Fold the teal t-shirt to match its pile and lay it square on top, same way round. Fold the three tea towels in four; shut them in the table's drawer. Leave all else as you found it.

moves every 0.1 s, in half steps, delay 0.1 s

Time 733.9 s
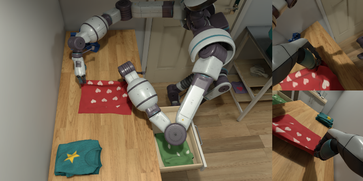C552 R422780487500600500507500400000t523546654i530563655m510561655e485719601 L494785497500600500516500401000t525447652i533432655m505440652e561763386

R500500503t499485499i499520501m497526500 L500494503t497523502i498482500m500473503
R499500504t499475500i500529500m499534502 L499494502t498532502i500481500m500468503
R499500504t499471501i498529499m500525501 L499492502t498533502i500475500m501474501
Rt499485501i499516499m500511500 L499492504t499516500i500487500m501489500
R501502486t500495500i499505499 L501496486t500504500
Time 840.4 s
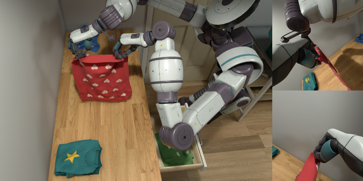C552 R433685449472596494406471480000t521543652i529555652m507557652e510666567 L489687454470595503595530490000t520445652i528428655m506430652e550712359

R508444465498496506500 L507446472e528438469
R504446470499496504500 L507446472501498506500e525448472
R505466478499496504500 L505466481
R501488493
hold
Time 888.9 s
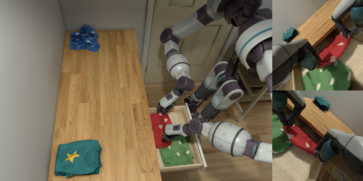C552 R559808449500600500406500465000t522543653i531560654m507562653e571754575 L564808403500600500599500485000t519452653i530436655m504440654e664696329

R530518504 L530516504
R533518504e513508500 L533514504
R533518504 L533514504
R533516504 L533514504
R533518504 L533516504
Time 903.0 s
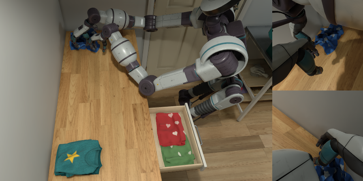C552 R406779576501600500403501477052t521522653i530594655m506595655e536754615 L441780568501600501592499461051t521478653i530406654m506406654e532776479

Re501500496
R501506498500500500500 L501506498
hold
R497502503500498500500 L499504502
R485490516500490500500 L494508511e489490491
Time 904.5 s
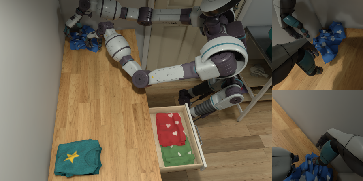C552 R393768590500600500413500450052t521522653i530594655m506595655e524735609 L430787582500600500593500463051t521478653i530406654m506406654e520762480

R487490516500492500500 L461522538e480452528
R487492516502492501500 L463522540502496501500e482450535
R487492516502492501500 L467520538e487454536
L478512524502498501500e492472522
R497498503 Le498492506
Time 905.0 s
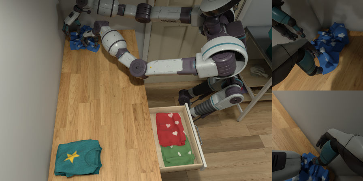C552 R389765593500600500417500444052t521522653i530594655m506595655e520726605 L421792591500600500594500465051t521478653i530406654m506406654e515749488

hold
R498498499500500500500
hold
R500500500 L502502501
hold
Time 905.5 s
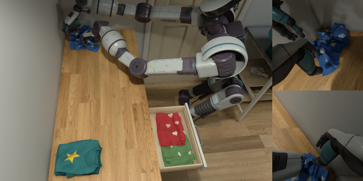C552 R389766593500600500417500444052t521522653i530594655m506595655e520724604 L421792591500600500594500466051t521478653i530406654m506406654e515748489

hold
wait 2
L500510503e500496500
L500522503e498496499
L500530503e497496497
L499530502e498498496
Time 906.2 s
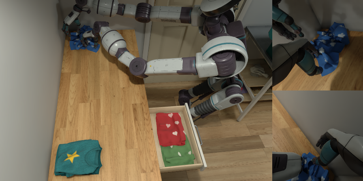C552 R389765593500600500417500444052t521522653i530594655m506595655e520724604 L421794592500600500594501466051t521478653i530406654m506406654e515747489

L499518502e498498499
hold
hold
hold
hold
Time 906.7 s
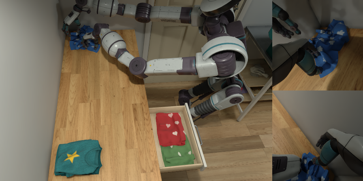C552 R389765593500600500417500444052t521522653i530594655m506595655e520725604 L421798592500600500594501466051t521478653i530406654m506406654e514747489

L500502500
L500504500
L500506500
L500508500
L500508500
L500508500
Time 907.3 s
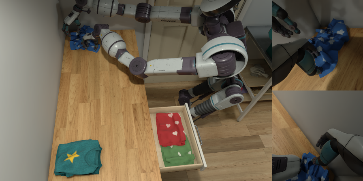C552 R389765593500600500417500444052t521522653i530594655m506595655e520725604 L421799592500600500594501466051t521478653i530406654m506406654e515747489

L500506500
L500506500
L500506500
L500508500
hold
hold
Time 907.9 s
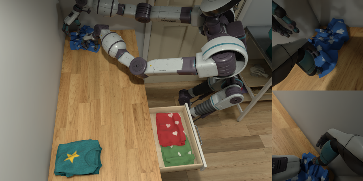C552 R389765593500600500417500444052t521522653i530594655m506595655e520725604 L421800592500600500594500465051t521478653i530406654m506406654e515748490

Lt501496500i500503500m500503500
Lt500494500i500504500m500504500
Li500504500m500504500
Li500504500m500504500
Lt501496500i500504500m500504500
L498508499t501496500i500504500m500504500
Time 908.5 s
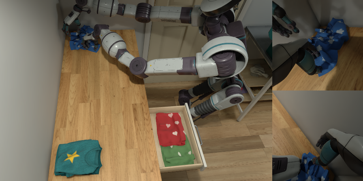C552 R390765593500600500417500444052t521522653i530594655m506595655e520725604 L421800592500600500594500465042t520474653i529411654m506411654e515747490

Lt501495500i500504500m500504500
Lt501495500i500504500m500504500
Lt501495500i500504500m500504500
Lt501495500i500504500m500504500
Lt501494499i500504500m500504500
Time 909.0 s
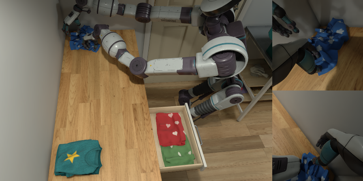C552 R390765593500600500417500444052t521522653i530594655m506595655e520725604 L421800592500600500594500465032t521470653i529417654m506418654e515747490

Li500504500m500504500
Lt500495500i500504500m500504500
Li500504500m500504500
Lt500496500i500504500m500504500
Lt500495500i500504500m500504500
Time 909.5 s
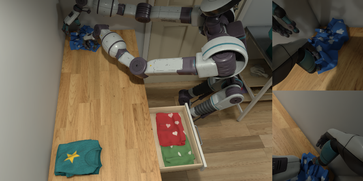C552 R389765593500600500417500444052t521522653i530594655m506595655e520725604 L421800592500600500594500465021t521465653i529423654m506424654e515748490

Lt500494500i500504500m500504500
Li500504500m500505500
Lt500494500i500505500m500505500
Lt501494500i500505500m500505500
Lt501493500i500505500m500505500
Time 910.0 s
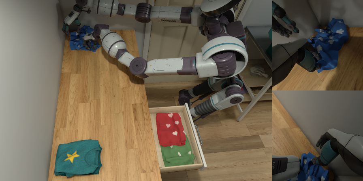C552 R390765593500600500417500444052t521522653i530594655m506595655e520725604 L421800592500600500594500465009t521460654i529430655m506431654e515748490

Lt501493499i500505500m500505500
L498508499t500492499i500505500m500505500
Lt500493499i501506499m500505500
Li501506499
Lt502486496i500510497m501504498
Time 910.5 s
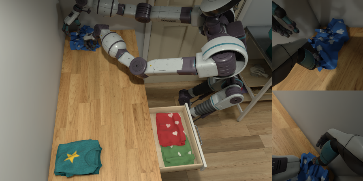C552 R389765593500600500417500444052t521522653i530594655m506595655e520725604 L421800592500600500594500465000t521455654i530434655m506437655e515748490

Lt503472489i498519492m501508495
Lt505462483i498526488m501512493
hold
hold
Lt506462483
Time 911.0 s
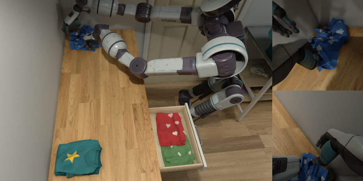C552 R389765593500600500417500444052t521522653i530594655m506595655e520725604 L421800592500600501594501465000t520453654i529436655m504441653e515748490

L498510499
hold
L498508499
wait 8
L498510499
hold
hold
hold
L503490497e493490487
L507478495e484478475
L509468495e478468470
L509468495e480466474
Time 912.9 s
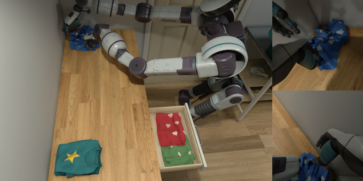C552 R389766594500600500417500444052t521522653i530594655m506595655e520725604 L422798592499600500594501466000t520453654i529436655m504441653e514746487

L507476498e488476483
L503488500500500500500e495488493
hold
hold
hold
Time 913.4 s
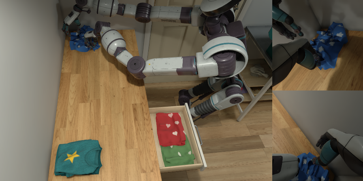C552 R389765593500600500417500444052t521522653i530594655m506595655e520725604 L423793591499600500594501466000t520453654i529436655m504441653e511741484

hold
L501500498
L500500497
hold
hold
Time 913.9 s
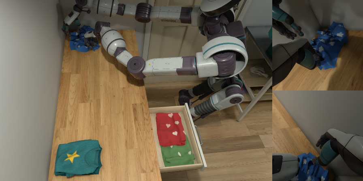C552 R389765593500600500417500444052t521522653i530594655m506595655e520725604 L423794591499600500594501466000t520453654i529436655m504441653e511741483

hold
R503504497500504500500 L514500496500498500500
R504508495500508500500 L528500491500494500500
R507512495500510500500 L537502489500492500500
R506510492500510500500 L536502490498494499500
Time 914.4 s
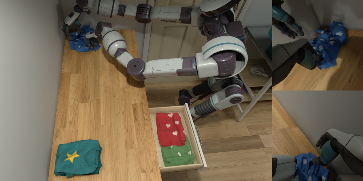C552 R390766593500600500415500447052t521522653i530594655m506595655e521727605 L426794590499600501595501468000t520453654i529436655m504441653e511742481

R508508493500510500500 L534502489498494499500
R505508494500510500500 L534502489500494497500
R507510495500510500500 L534502489500492497500
R505510494500508500500 L534502489498492499500e501508480
R505510494500508500500 L534500489500494500500e499506479
